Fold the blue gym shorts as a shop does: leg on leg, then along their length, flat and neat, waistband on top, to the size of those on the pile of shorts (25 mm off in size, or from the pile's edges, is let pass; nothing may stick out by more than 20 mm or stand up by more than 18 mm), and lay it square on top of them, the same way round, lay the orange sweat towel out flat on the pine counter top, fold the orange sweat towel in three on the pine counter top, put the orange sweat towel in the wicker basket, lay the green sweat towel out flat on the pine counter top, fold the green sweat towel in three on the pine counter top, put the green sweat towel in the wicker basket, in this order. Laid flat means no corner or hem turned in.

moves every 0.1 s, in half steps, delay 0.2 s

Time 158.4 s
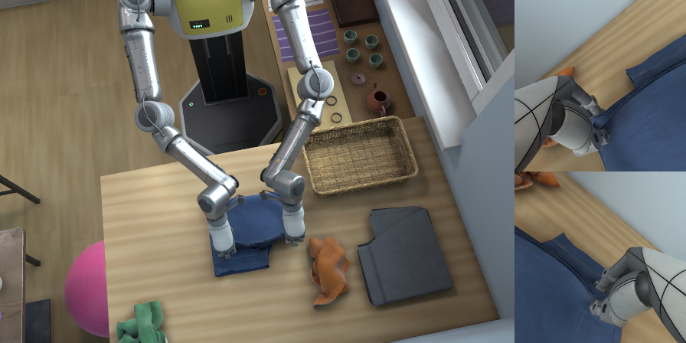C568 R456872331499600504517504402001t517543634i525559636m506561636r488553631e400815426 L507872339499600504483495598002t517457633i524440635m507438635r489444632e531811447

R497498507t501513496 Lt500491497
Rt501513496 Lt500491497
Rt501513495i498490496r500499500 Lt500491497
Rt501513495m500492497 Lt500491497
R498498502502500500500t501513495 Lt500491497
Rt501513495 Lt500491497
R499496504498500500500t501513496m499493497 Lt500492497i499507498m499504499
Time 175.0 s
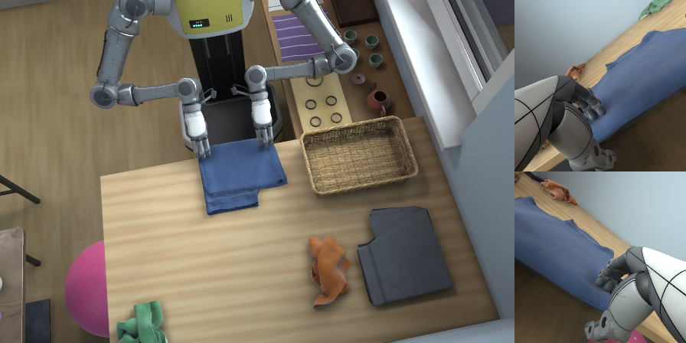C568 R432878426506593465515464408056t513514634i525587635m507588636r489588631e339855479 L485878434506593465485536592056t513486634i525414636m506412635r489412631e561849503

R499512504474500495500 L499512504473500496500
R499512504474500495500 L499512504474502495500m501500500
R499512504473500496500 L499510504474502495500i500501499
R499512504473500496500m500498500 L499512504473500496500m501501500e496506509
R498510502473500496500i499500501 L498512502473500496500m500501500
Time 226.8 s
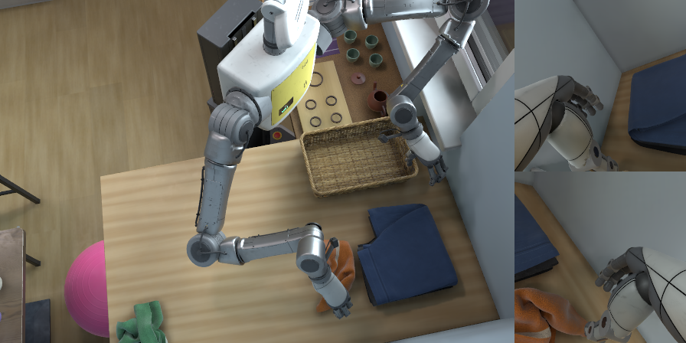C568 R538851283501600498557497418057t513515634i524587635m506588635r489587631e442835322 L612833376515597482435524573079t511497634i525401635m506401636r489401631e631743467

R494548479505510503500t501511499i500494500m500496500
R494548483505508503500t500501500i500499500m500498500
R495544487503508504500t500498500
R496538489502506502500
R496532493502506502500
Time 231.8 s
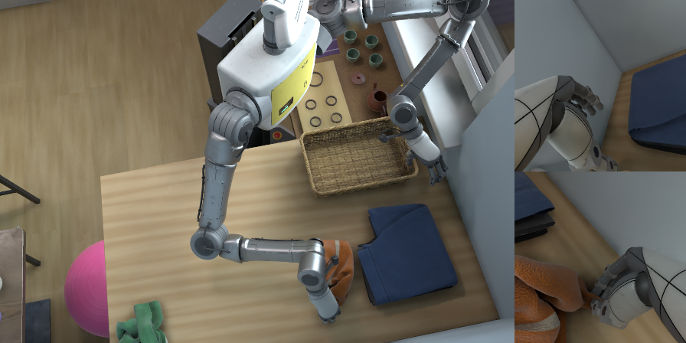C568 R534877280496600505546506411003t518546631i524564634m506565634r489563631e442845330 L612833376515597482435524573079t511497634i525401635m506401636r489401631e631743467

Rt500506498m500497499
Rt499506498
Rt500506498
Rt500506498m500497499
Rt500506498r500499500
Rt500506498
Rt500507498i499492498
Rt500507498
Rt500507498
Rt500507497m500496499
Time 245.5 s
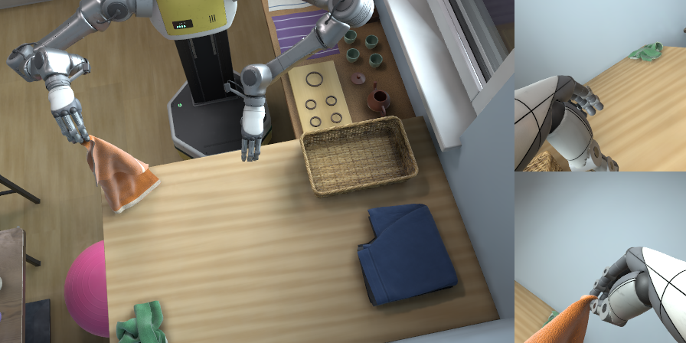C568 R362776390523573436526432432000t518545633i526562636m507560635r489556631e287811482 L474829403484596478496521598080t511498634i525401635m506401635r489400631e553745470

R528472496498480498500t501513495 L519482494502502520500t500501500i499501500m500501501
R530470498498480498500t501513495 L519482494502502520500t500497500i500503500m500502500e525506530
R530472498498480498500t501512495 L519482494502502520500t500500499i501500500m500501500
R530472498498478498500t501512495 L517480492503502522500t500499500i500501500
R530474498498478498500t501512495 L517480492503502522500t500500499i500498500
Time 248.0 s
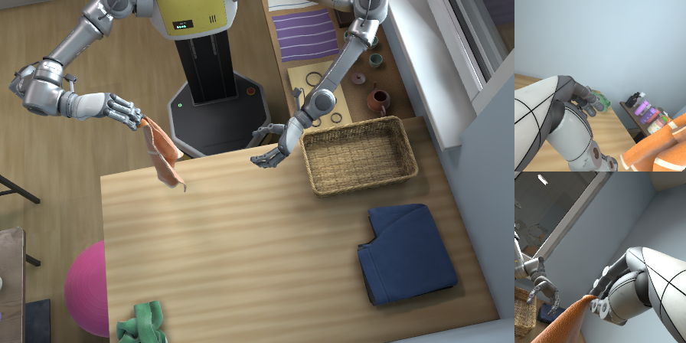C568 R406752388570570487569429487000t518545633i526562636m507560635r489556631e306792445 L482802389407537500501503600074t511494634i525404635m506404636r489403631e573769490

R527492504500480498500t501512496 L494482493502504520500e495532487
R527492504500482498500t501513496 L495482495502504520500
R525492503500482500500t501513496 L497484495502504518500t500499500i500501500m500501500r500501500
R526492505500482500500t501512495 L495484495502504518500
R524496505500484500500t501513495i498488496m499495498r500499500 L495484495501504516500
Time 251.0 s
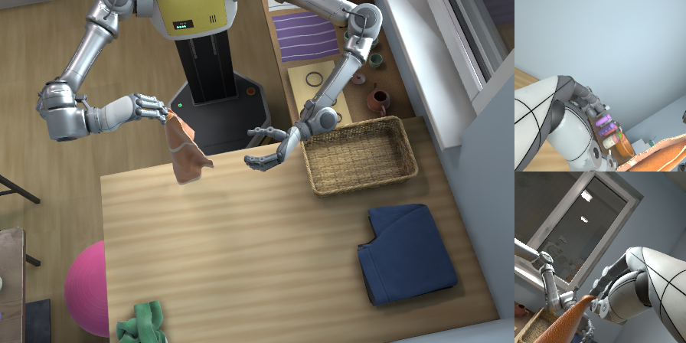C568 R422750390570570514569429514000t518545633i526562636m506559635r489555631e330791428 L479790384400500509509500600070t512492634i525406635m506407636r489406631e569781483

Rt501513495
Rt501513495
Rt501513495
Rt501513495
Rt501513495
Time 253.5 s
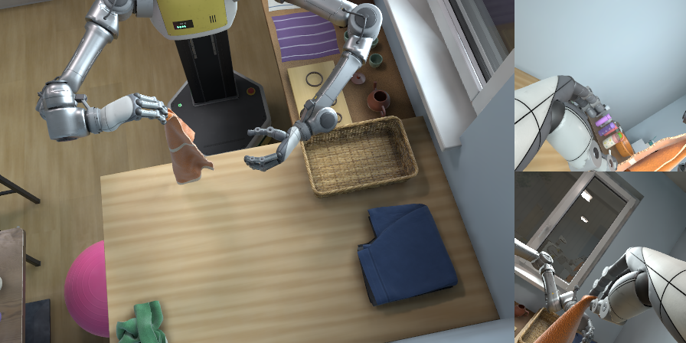C568 R422750390570570514569429514000t518545633i526562636m506559635r489555631e330791428 L479790384400500509509500600070t512492634i525406635m506407636r489406631e569781483

Rt501513495
Rt501513495
Rt501513495
Rt501513495
Rt501513495
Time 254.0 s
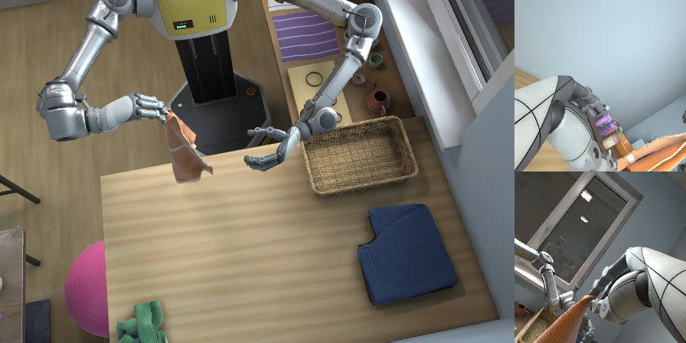C568 R422750390570570514569429514000t518545633i526562636m506559635r489555631e330791428 L479790384400500509509500600070t512492634i525406635m506407636r489406631e569781483

Rt501513495
Rt501513495
Rt501513495
Rt501513495 L497500507498496500500t500499500r500503500
Rt501513495 L493500516498490500500t500494500i500503500m500502500
Rt501513495 L489500527500486500500t500498500i500501500r500501500
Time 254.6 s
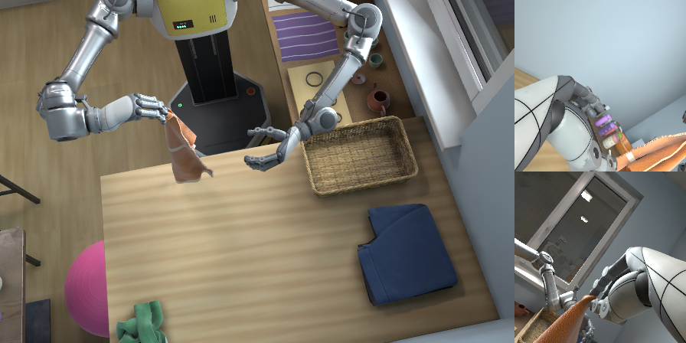C568 R422750390570570514569429514000t518545633i526562636m506559635r489555631e330791428 L479790384400500509509500600070t512492634i525406635m506407636r489406631e569781483

Rt501513495 L488500531500482500500t501496500i500504500m500504500r500503500
Rt501513495 L484502532500480500500t501496500i500505500m500505500r500505500
Rt501513495 L480504533500478500500m500505500
Rt501513495 L476504534500476502500t501496500i500505500m500505500r500505500
Rt501513495 L477502535498474502500t500499500i500501500m500501500r500504500
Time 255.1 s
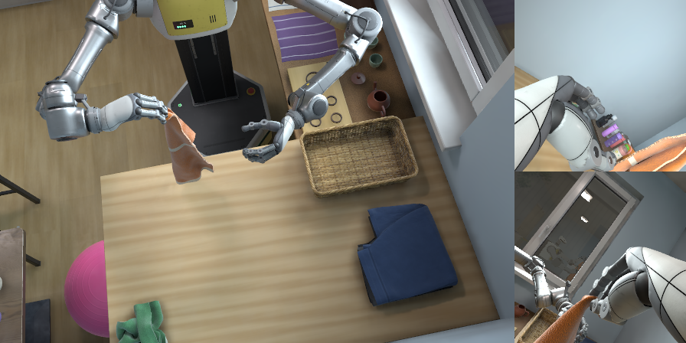C568 R422750390570570514569429514000t518545633i526562636m506559635r489555631e330791428 L475791391400501492492500600058t513486634i525412635m506412636r489412631e572802493

Rt501513495 L474502534498472500500t500494500i500503500m500502500r500505500
Rt501513495 L470502533500472500500t500499500i500501500m500502500r500501500
Rt501513495 L466502532500472502500t501497500i500505500m500505500r500503500
Rt501513495 L463502530498470502500t501496500i500505500m500505500r500504500
Rt501513495 L463502526498470500500i500505500m500505500r500505500
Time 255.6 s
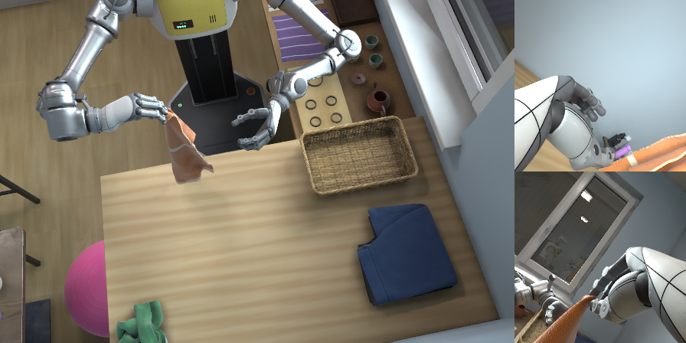C568 R422750390570570514569429514000t518545633i526562636m506559635r489555631e330791427 L470793398405501469469500595051t513482634i525415635m506415636r489417631e561830499

Rt501513495 L460500525498470500500i500505500m500505500r500505500e409570484
Rt501513495 L458500523498470500500t500497501i500505500m500506500r500505500e406560479
Rt501513495 L457502519498470500500t500497501i500505500m500505500r500504500e401554478
Rt501513495 L456502515500470500500t501496500i500505500m500504500r500504500e399544474
Rt501513495 L452500514500470500500t501494500e399536474
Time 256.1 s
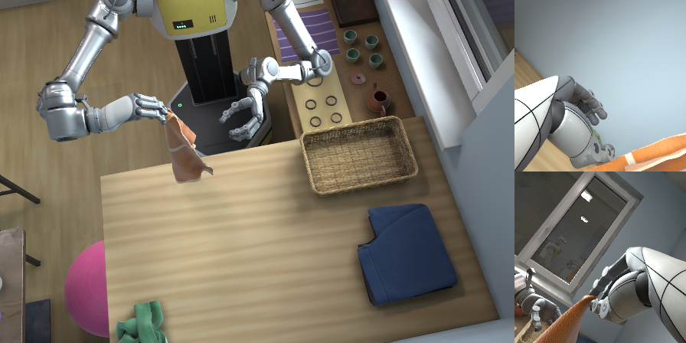C568 R422750390570570514569429514000t518545633i526562636m506559635r489555631e330791427 L462793403418500443443500582038t514477634i525423636m506424636r489424631e538852497

Rt501513495 L450498513498472500500t501494498i500503499m500502499
Rt501513495 L449498511498474500500t500499500i500501500m500501500
Rt501513495 L451500508500476500500t500499500e417508472
Rt501513495 L452500506500476500500e441494463
Rt501513495 L456500505498478500500e451488463
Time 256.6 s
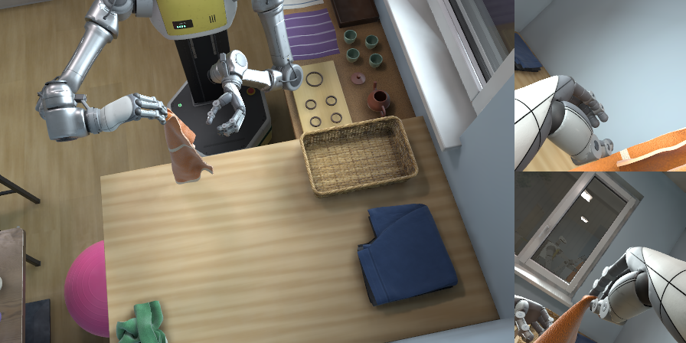C568 R422750390570570514569428514000t518545633i526562636m506559635r489555631e330791427 L450794405438500421421500562028t515472634i525427635m506427635r489427631e507862491

R503498504t501513495 L460500504498480500500e445490471
Rt501513495 L464500501500482500500e443494479
Rt501513495 L467498501500484500500e446494485
Rt501513495 L476498503500488500500e461494490
Rt501513495 Le483496495
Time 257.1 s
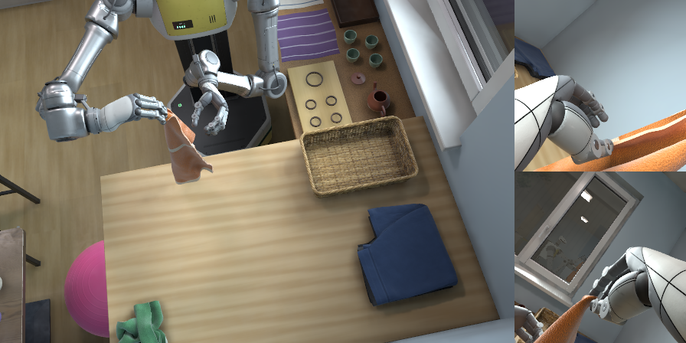C568 R422750390570570514569428514000t518545633i526562636m506559635r489555631e330791427 L441795405453500412412500547027t515471634i525427636m506427636r489427631e495860485

Rt501513495
Rt501513495
Rt501513495
Rt501513495
Rt501513495
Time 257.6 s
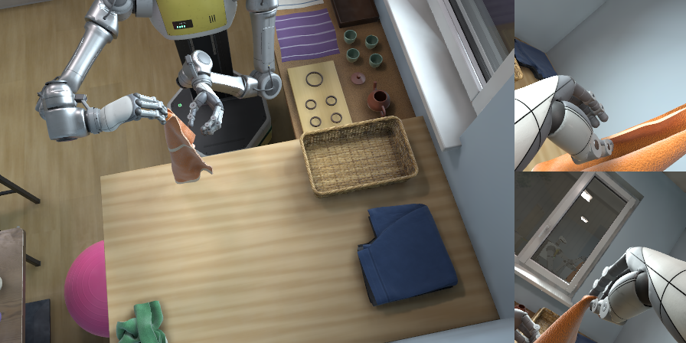C568 R422750390570570514569429514000t518545633i526562636m506559635r489555631e330791427 L439795405457500410410500543027t515471634i525427636m506427636r489427631e490860484

Rt501513495
Rt501513495 L503496504
Rt501513495
Rt501513495
Rt501513495
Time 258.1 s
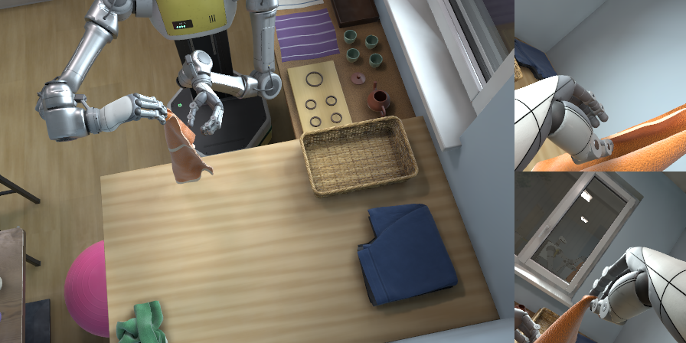C568 R422750390570570514569428514000t518545633i526562636m506559635r489555631e330791427 L439795405457500410410500543027t515471634i525427636m506427636r489427631e490860484

Rt501513495
Rt501513495
Rt501513495
Rt501513495
Rt501513495
Rt501513495
Rt501513495
Rt501513495 L500500500
Rt501513495 L499498494
Rt501513495 L496498489
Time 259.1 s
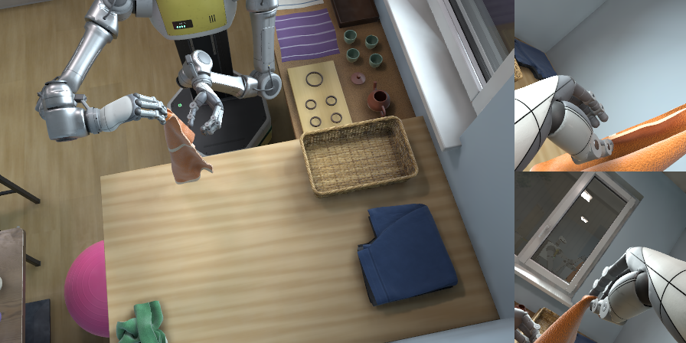C568 R422750390570570514569428514000t518545633i526562636m506559635r489555631e330791427 L439795404457500410410500543027t515471634i525427636m506427636r489427631e490860484

Rt501513495 L492498481
Rt501513495 L491498477
Rt501513495 L490498473
Rt501513495 L491500475
Rt501513495 L491498477e498488482
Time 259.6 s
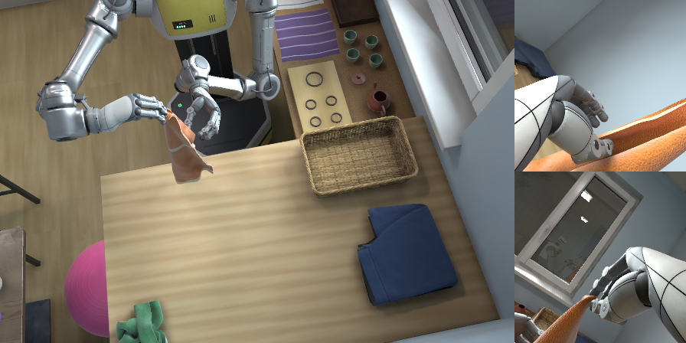C568 R422750390570570514569428514000t518545633i526562636m506559635r489555631e330791427 L436795399457500410410500543027t515471634i525427636m506427636r489427631e488858481

Rt501513495 L492498483
Rt501513495 L496498489
Rt501513495 L499498494
Rt501513495
Rt501513495
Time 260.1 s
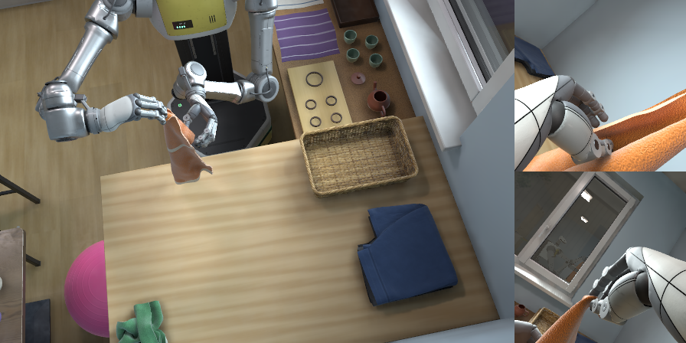C568 R422750390570570514569428514000t518545633i526562636m506559635r489555631e330791427 L434795394457500410410500543027t515471634i525427636m506427636r489427631e487856478

Rt501513495
Rt501513495
Rt501513495
Rt501513495
Rt501513495
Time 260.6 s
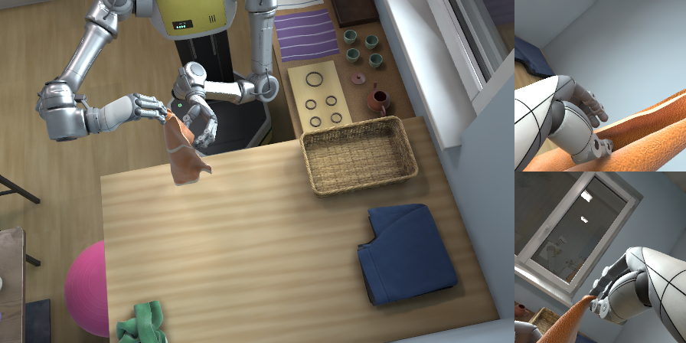C568 R422750390570570514569428514000t518545633i526562636m506559635r489555631e330791427 L434795394456500410410500544027t515471634i525427636m506427636r489427631e487856478

Rt501513495
Rt501513495
Rt501513495
Rt501513495
Rt501513495
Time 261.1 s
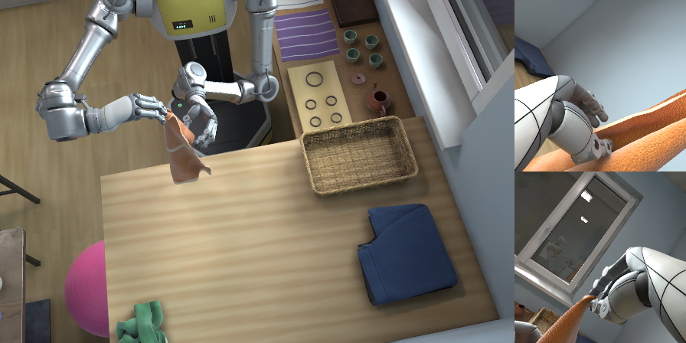C568 R422750390570570514569428514000t518545633i526562636m506559635r489555631e330791427 L434795394456500410410500544027t515471634i525427636m506427636r489427631e487856478

Rt501513495
Rt501513495
Rt501513495
Rt501513495
Rt501513495
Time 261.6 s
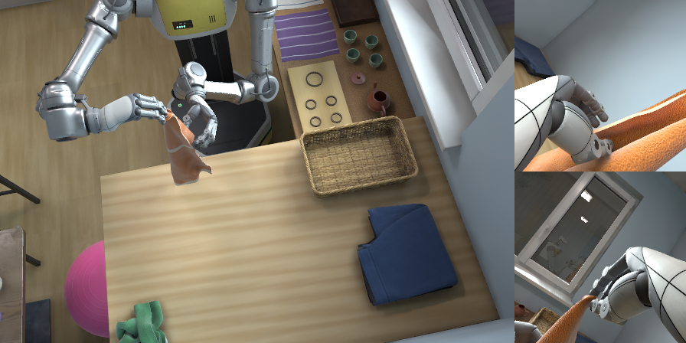C568 R422750390570570514569428514000t518545633i526562636m506559635r489555631e330791427 L434795394456500410410500544027t515471634i525427636m506427636r489427631e487856478

Rt501513495 Li500501500m500501500
Rt501513495 Lr500503500
Rt501513495 Lt500495499i500503499m500502499r500506500
Rt501513495 Lt500499500i500502500m500502500r500501500
Rt501513495 Lt500497500i500502500m500501500r500502500
Rt501513495 Lt500493498i500504499m500502499r500503500
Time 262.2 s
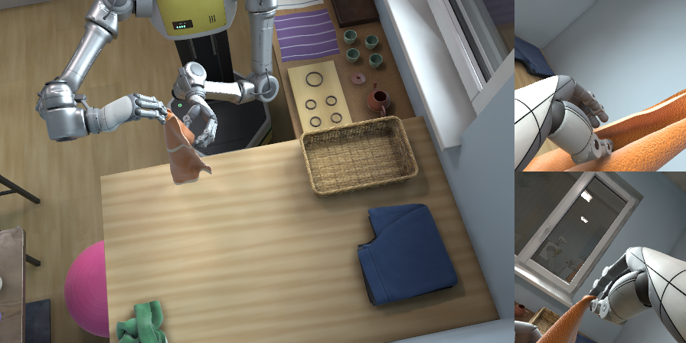C568 R422750390570570514569428514000t518545633i526562636m506559635r489555631e330791427 L434795394456500410410500544024t515469634i525429635m506429635r489431631e487856478

Rt501513495 Lt500500501i500501500m500501500r499500500
Rt501513495 Lt500498500i500502500m500503500r500501500
Rt501513495 Lm501500500r500503500
Rt501513495 Lt501492498i500505499m500503499r500505500
Rt501513495 Lt500501500i500499500m500499500r500501500
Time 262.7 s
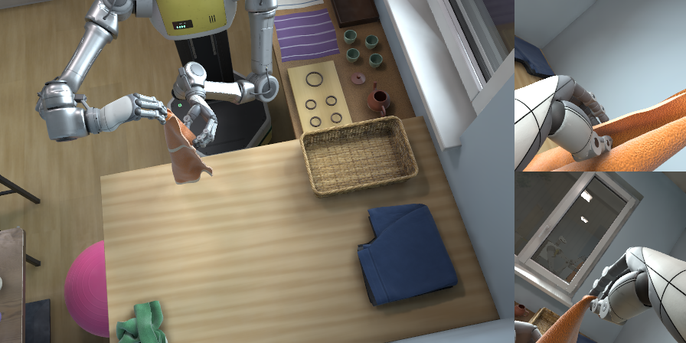C568 R422750390570570514569428514000t518545633i526562636m506559635r489555631e330791427 L434795394456500410410500544019t516467634i525432635m506431635r489431631e487856478

Rt501513495 Lt500497499i500501499m500501500r500502500
Rt501513495 Lt499503501i500499501m500500501r500501500
Rt501513495 Lt500498501i500503501m500504501r500501500
Rt501513495 Lt500499501
Rt501513495 Lt500496499i500502499m500502499r500502500
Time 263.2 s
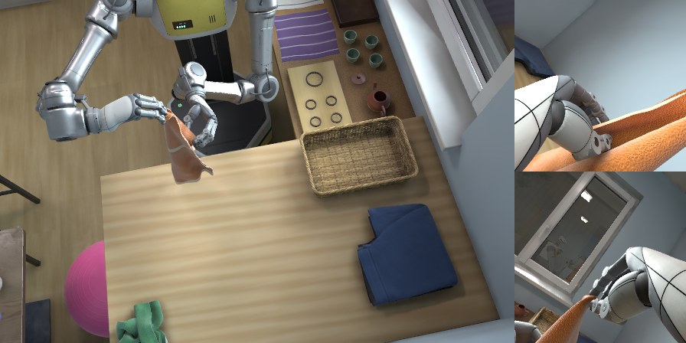C568 R422750390570570514569428514000t518545633i526562636m506559635r489555631e330791427 L434795394456500410410500544014t516464633i525434635m506432635r489436631e487856478

Rt501513495 Lt501489497i499506498m500504498r500505500
Rt501513495 Lt500498500i500503500m500503500r500502500
Rt501513495 Lt500499500i500501500m500501500r500503500
Rt501513495 Lt500495499i500503499m500502500r500502500
Rt501513495 Lt501487495i499508497m500504498r500504500
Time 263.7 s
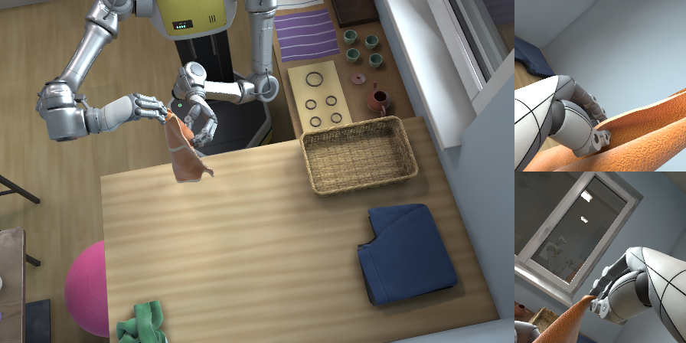C568 R422750390570570514569428514000t518545633i526562636m506559635r489555631e330791427 L434795394456500410410500544003t517457633i524439635m506437634r489439631e487856478

Rt501513495 Lt501488496
Rt501513495 Lt501489496
Rt501513495 Lt501489496
Rt501513495 Lt501489496
Rt501513495 Lt501489496
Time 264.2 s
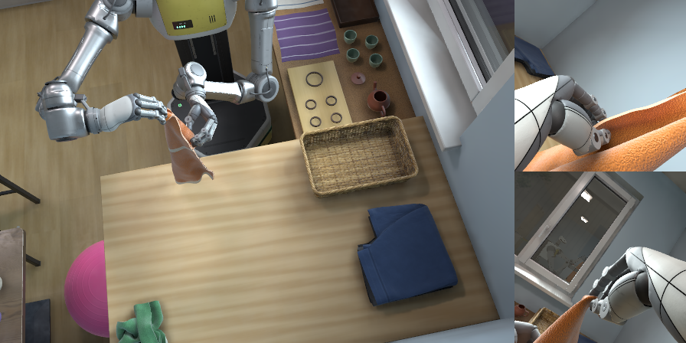C568 R422750390570570514569428514000t518545633i526562636m506559635r489555631e330791427 L434795394456500410410500544001t517457633i524440634m507439634r489443631e487856478

Rt501513495 Lt501489496
Rt501513495 Lt501489496
Rt501513495 Lt501489496
Rt501513495 Lt501489496
Rt501513495 Lt501489496
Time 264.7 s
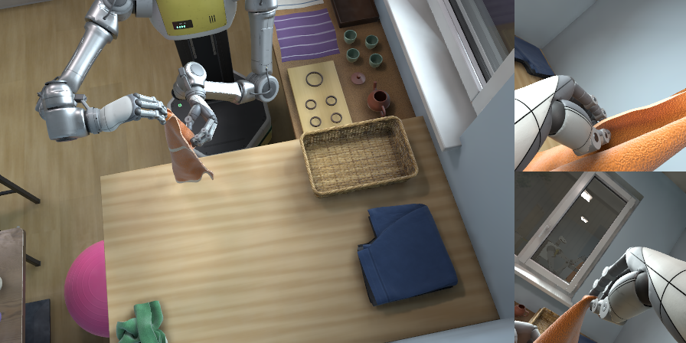C568 R422750390570570514569428514000t518545633i526562636m506559635r489555631e330791427 L434795394456500410410500544001t517457633i524440635m507439634r489443631e487856478

Rt501513495 Lt501489496
Rt501513495 Lt501489496
Rt501513495 Lt501489496
Rt501513495 Lt501489496
Rt501513495 Lt501489496
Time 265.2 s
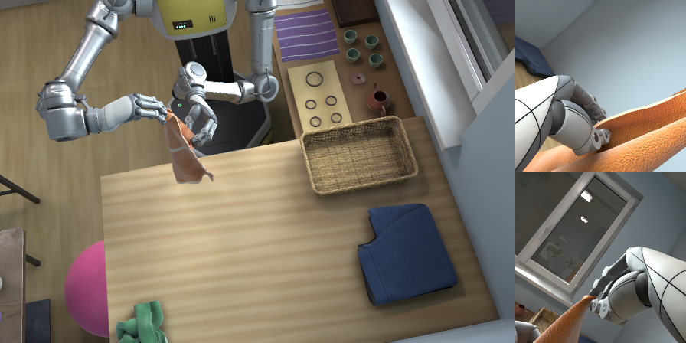C568 R422750390570570514569428514000t518545633i526562636m506559635r489555631e330791427 L434795394456500410410500544001t517457633i524440635m507439634r489443631e487856478

Rt501513495 Lt501489496
Rt501513495 Lt501489496
Rt501513495 Lt501489496
Rt501513495 Lt501489496
Rt501513495 Lt501489496
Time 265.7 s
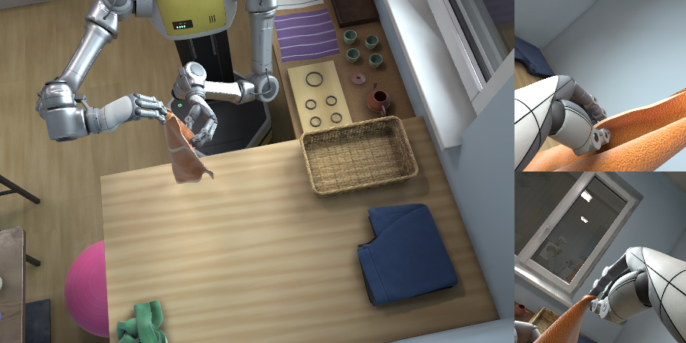C568 R422750390570570514569428514000t518545633i526562636m506559635r489555631e330791427 L434795394456500410410500544001t517457633i524440635m507439634r489443631e487856478

Rt501513495 Lt501489496
Rt501513495 Lt501489496
Rt501513495 Lt501489496
Rt501513495 Lt501489496
Rt501513495 Lt501489496
Rt501513495 Lt501489496
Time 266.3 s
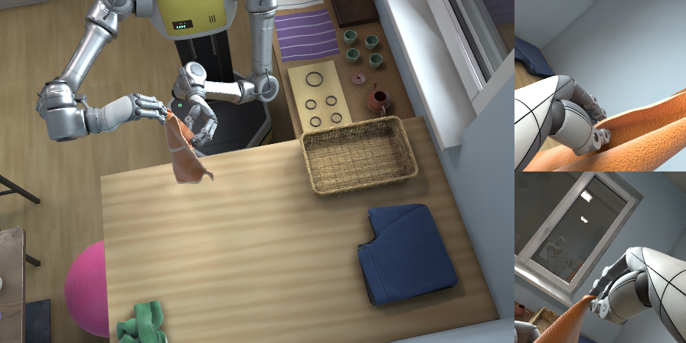C568 R422750390570570514569428514000t518545633i526562636m506559635r489555631e330791427 L434795394456500410410500544001t517457633i524440635m507439634r489443631e487856478

Rt501513495 Lt501489496
Rt501513495 Lt501489496
Rt501513495 Lt501489496
Rt501513495 Lt501489496
Rt501513495 Lt501489496
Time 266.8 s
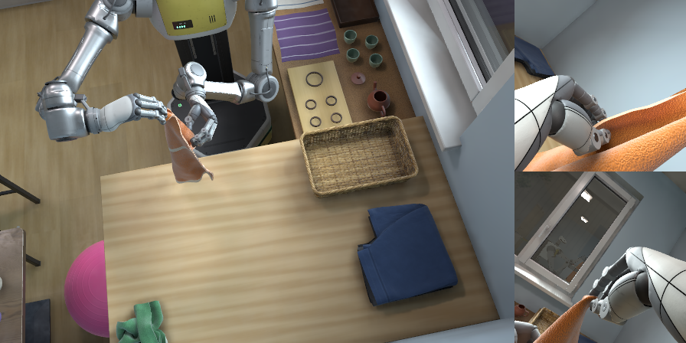C568 R422750390570570514569428514000t518545633i526562636m506559635r489555631e330791427 L434795394456500410410500544001t517457633i524440635m507439634r489443631e487856478

Rt501513495 Lt501489496
Rt501513495 Lt501489496
Rt501513495 Lt501489496
Rt501513495 L503496504500500498500t501489496
R502498500500504500500t501513495 L508494500501500496500t501489496
R504496497500508500500t501513495 L512492498501502494500t501489496
R503496495502510500500t501513495 L515490495500502492500t501489496
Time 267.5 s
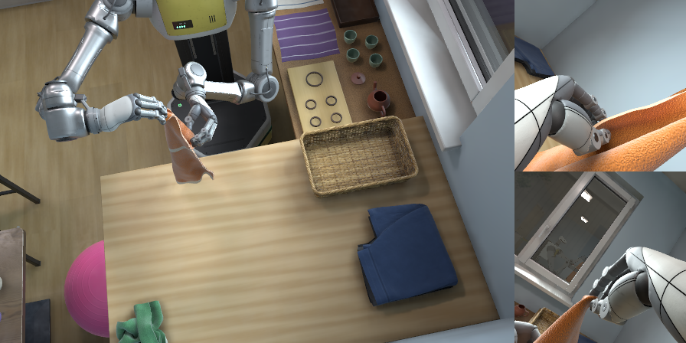C568 R422750390570570514569428513000t518545633i526562636m506559635r489555631e330791428 L435795394456500410410501544001t517457633i524440635m507439634r489443631e487856478

R503496495502510500500t501513495 L517488494502504489500t501489496
R503498493502510500500t501513495 L519488494502504489500t501489496e537482480
R502498491502512500500t501513495 L521486494501504487500t501489496e544476475
R504496491502514500500t501513495 L523486491503504487500t501489496e541478479
R504496491502514500500t501513495 L523484491503504487500t501489496
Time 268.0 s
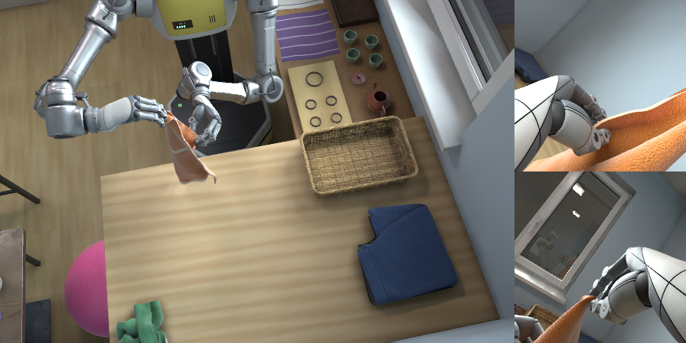C568 R422750388571570510569428507000t518545633i526562636m506560635r489555631e328791429 L438793392454505411411507546001t517457633i524440635m507439634r489443631e493853475

R504496491502516498500t501513495 L523482491503504485500t501489496
R504498489504516499500t501513495 L525482491503504483500t501489496
R505498487504518499500t501513495 L527480490503504483500t501489496
R505498487504518499500t501513495 L528480488503506483500t501489496
R506500489504518499500t501513495 L528480488503506483500t501489496
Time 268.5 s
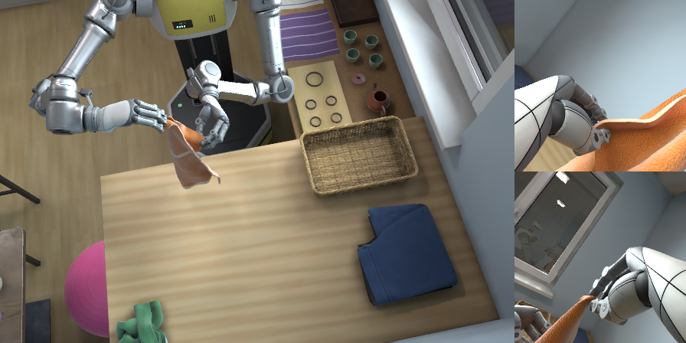C568 R422750384572569502569428495000t518545633i526561636m506560635r489555631e325790430 L443789389452514413415517550001t517457633i524440635m507439634r489443631e502848471

R505500487504520499500t501513495 L528478488503506483500t501489496e543470483
R505498487502520500500t501513495 L528478488502504481500t501489496e545466482
R507498486502520500500t501513495 L528476486502504481500t501489496
R509498486504520499500t501513495 L528476486504506481500t501489496
R509500486504522499500t501513495 L528476486504506481500t501489496
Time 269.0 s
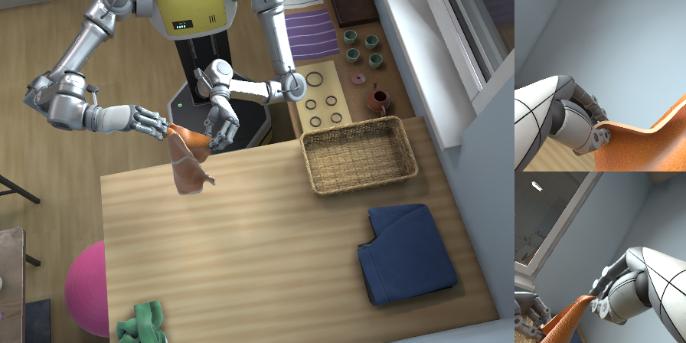C568 R423750379572569492566428481000t518545633i526561636m506560635r489555631e321789432 L450785385451524416421530554001t518456633i524440635m507439634r489443631e512841466

R509500486504522499500t501513495 L530476486504506481500t501489496
R509500486504522499500t501513495 L530474486504506481500t501489496
R509500484504522499500t501513495 L528474486504506479500t501489496e547454488
R509500484504522499500t501514495i497489496 L527474484504506479500t501489496
R511500483504522499500t501514495 L527474484504506479500t501489496
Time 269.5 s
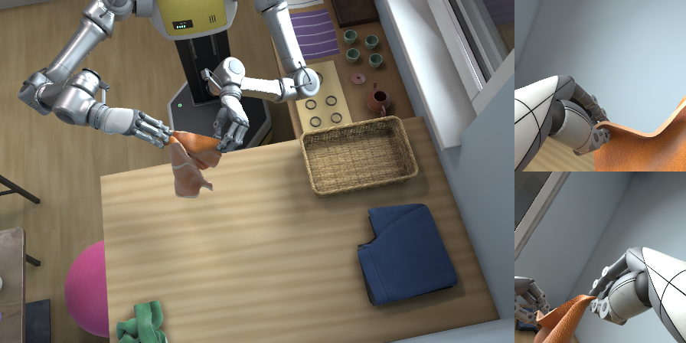C568 R425750373570569481561429465000t518545633i526561636m506560635r489555631e319786434 L457779380452536420431541560001t518456633i524440635m507439634r489443631e523831463

R511500485504522499500t501514495 L528474486504506481500t501489496
R512500487504522499500t501514495r500499500 L528474486504506481500t501489496
R511500485504522499500t501514495m500495498 L527474484504506479500t501489496
R511502485504520501500t501514495 L525472484502506479500t501489496
R511502485504520501500t501514495i497488496 L525474484502506481500t501489496e535450499
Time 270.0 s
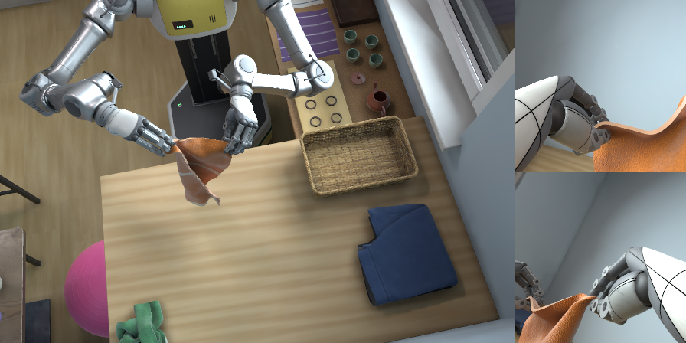C568 R427751368565569470552430451000t518545633i526561636m506560635r489555631e321787432 L464774375456548424443551565001t518456633i524440635m507439634r489443631e533819460

R511502485504522499500t501514495m500494498 L524474487504506481500t501489496e533450499
R511502485504520499500t501514495 L522474487504506481500t501489496e526454499
R511502485502520500500t501515494r500499500 L520474488503506483500t501489496
R512502487502520500500t501515494i497488495 L520474488503506483500t501489496
R512502487504518499500t501515494m500494497 L520474488503506483500t501489496
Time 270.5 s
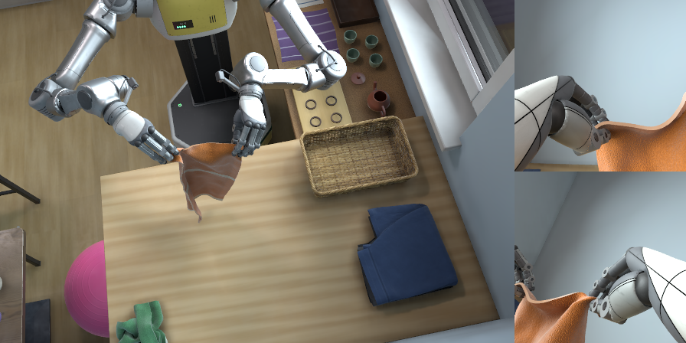C568 R430752362558571461540433438000t518545634i526561636m506559636r489554631e329789428 L471767370462559429459558570001t518456633i524440635m507439634r489443631e542804460

R512502487504518501500t501515494 L520476488503506483500t501489496
R510502488502518502500t501515494 L518478488503504483500t501489496m500504499
R510502490502516500500t501515494 L516478488503504483500t501489496
R510502490504516499500t501515494 L514478489503504485500t501489496
R510502490504516499500t501515494 L512480489503504485500t501489496r500501500
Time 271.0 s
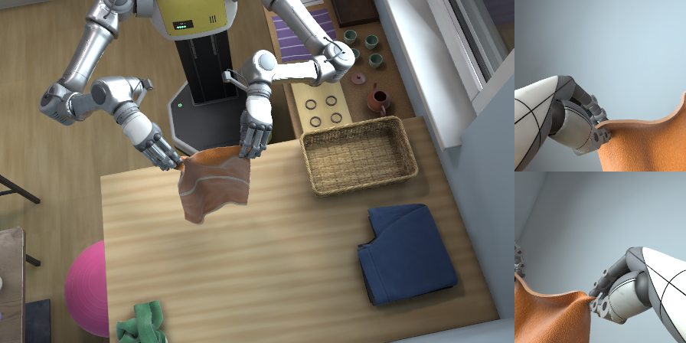C568 R432753358552572454530435431000t518545634i526561636m507559636r489553631e335790425 L476762366468566432471561573000t518456633i524440635m507439634r489443631e546795460

R509502492502514500500t501515494 L512480491501504487500t501489496
R509502494502512500500t501515494 L511482494502504489500t501489496
R507500494502512500500t501515494 L511482494502504489500t501489496
R507500494502510500500t501515494 L509484494502504489500t501489496
R507500494500510502500t501515494 L507486494500502492500t501489496
